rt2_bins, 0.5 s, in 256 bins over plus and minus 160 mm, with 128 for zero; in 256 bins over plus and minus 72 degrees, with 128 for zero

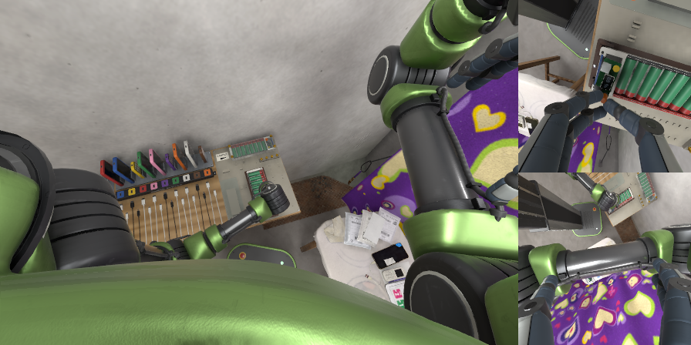R 271 -207 1622, 0 0 -100, 100 0 0, 126, tips 0 -75 146, 12 74 147, -12 74 147. L 351 -4 932, -2 -17 -99, 81 58 -12, 0, tips 0 7 145, 12 -10 147, -12 -3 145. Base. Head 10 66. Camera 93 9 1814, 40 7 -91, 17 -99 0

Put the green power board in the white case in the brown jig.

0 128 128 128 128 128 128 0 128 128 128 128 128 128 128 128 128 129 131 121 124 128 129 255 128 129 129 128 129 128 128 128 128 128 128 128 128 128
